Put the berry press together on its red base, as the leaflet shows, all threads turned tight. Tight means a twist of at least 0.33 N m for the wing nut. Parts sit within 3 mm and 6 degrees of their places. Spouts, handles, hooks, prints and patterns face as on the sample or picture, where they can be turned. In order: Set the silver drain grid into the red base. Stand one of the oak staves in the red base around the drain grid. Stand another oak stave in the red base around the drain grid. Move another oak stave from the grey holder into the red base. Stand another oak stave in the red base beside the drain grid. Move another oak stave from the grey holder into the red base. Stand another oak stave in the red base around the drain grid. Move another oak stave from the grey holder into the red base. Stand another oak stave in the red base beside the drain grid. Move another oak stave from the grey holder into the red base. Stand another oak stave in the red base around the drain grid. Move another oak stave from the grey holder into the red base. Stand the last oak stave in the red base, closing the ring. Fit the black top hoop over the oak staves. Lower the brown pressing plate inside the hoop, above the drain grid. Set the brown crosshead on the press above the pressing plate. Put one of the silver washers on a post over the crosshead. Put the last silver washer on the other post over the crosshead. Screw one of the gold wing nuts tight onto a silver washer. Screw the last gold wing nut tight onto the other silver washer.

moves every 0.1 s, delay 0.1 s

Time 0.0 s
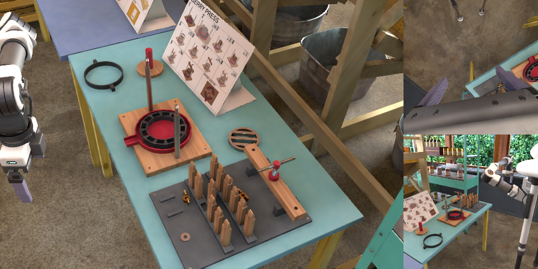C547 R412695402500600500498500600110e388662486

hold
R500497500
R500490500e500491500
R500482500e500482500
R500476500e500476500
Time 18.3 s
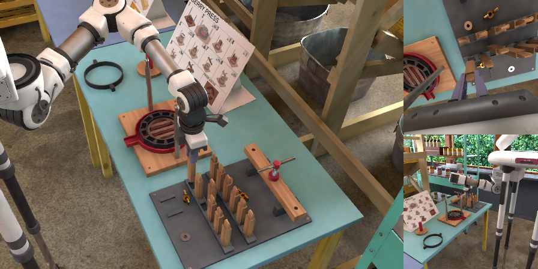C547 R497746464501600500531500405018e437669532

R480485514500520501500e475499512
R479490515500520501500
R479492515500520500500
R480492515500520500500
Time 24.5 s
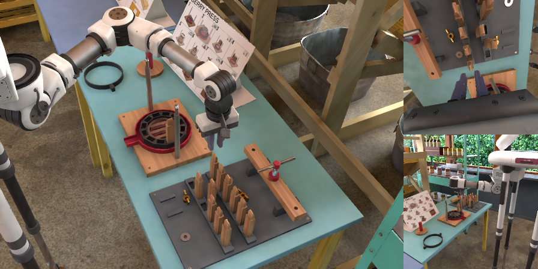C547 R516748470500600500409500459019e447683529

hold
hold
R500500500
hold
R500504500
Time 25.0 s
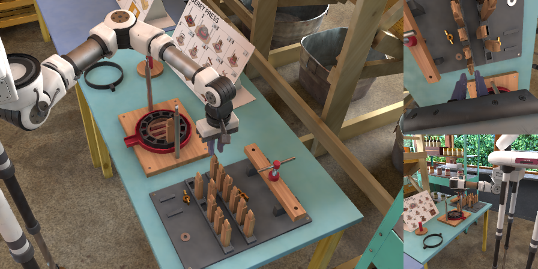C547 R516750469500600500409500459019e447684529

R500509500
R500514500
R500517500
R500516500
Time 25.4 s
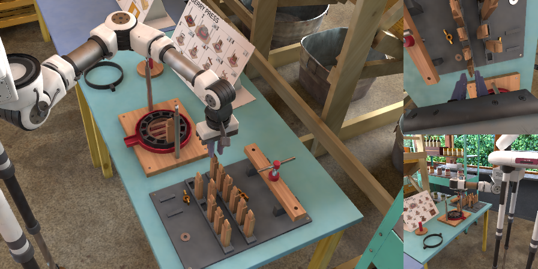C547 R516754470500600500409500459019e447687529

R500514500
R500510500
hold
hold
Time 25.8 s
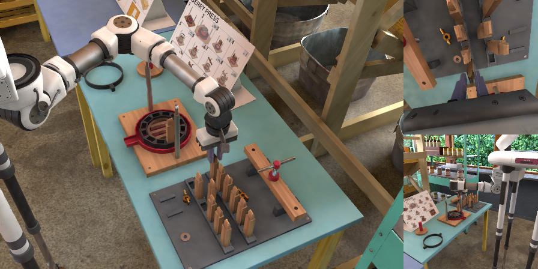C547 R516759470500600500409500459019e447689529

R500500500500500500481
hold
hold
hold
hold
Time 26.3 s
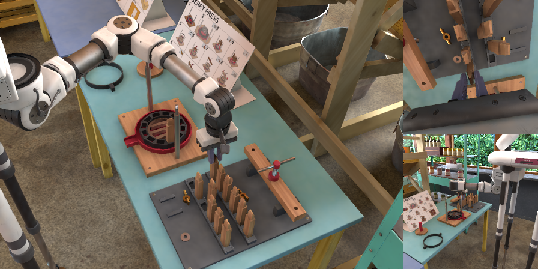C547 R516759470500600500409500459007e447689528

hold
hold
hold
R500490500
R499479501500499500500
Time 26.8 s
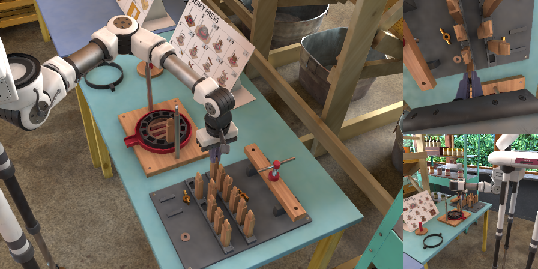C547 R516758470500600500409500459006e447688529

R497470506500498500500
R492467513500496500500
R485469527499493500500
R479473538499491500500
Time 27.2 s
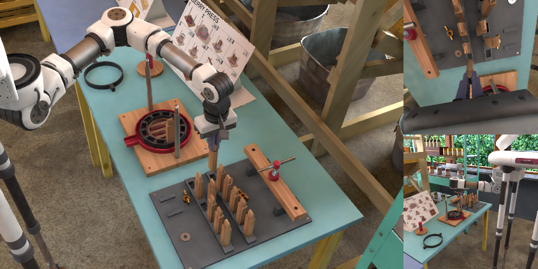C547 R513745475500600499411500454006e441682532

R475479545500489500500
R474484547500489500500
R473491548500488501500e456498516
R473497549500488501500
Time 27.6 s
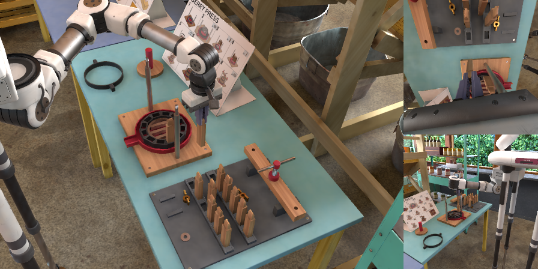C547 R503738495501600499420500440006e423678540

R473502549500488500500
R472504550501488500500
R472504550501488500500
R473504549500489501500
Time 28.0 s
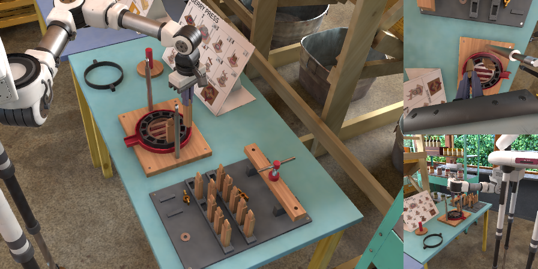C547 R492739516501600499432500427006e405679544

R475509545500490501500
R479514538500491500500
R487519523500494500500
R495520509500497500500
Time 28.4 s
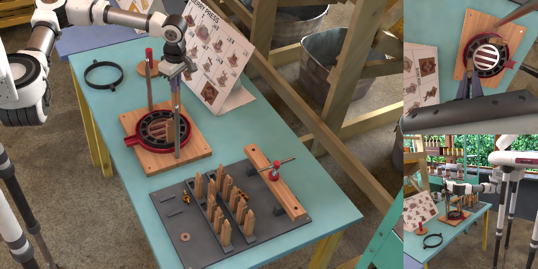C547 R484745531501600499441499419006e394682546

R500513501
hold
hold
R500500500
hold
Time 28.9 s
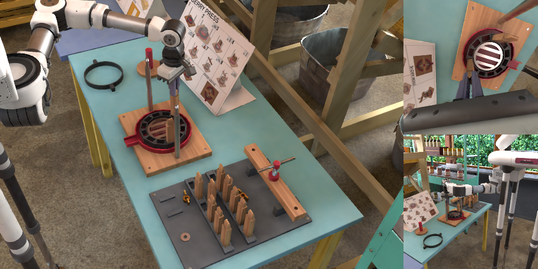C547 R484748531500600499442499419006e394683546

R500503500
R500506500501501500500
R500509500
R500510500
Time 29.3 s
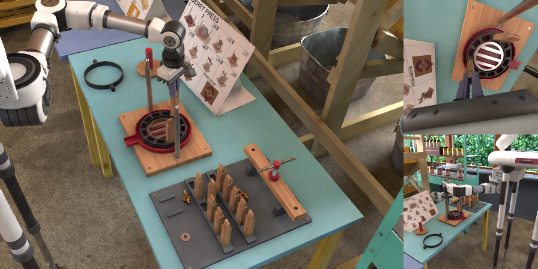C547 R484750532500600500441500419006e394684546

R500513500
R500515500
R500517500
R500516500
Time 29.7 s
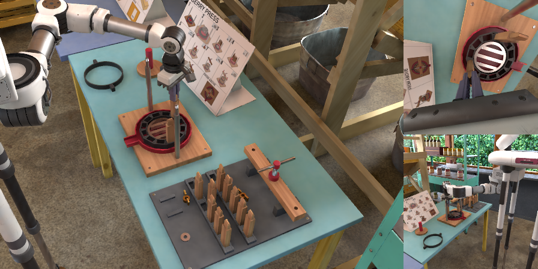C547 R484755532500600500441500419006e395686546

R500512500
R500511500
R500507500
R500502500
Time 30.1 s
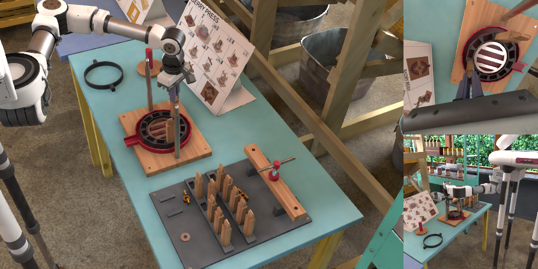C547 R484755532501600500441500419006e395686546

R500501500
hold
hold
R500501500500500500510
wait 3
